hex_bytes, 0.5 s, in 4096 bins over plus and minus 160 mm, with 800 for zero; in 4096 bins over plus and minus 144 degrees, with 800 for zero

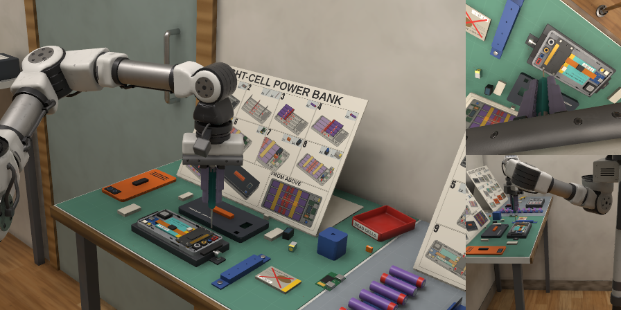R -23 506 1022, 0 100 0, -100 0 -3, 14. Base. Camera 1466, 1 38 92, 100 -3 0

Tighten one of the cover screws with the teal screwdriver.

80180187B800800814FFF800800800
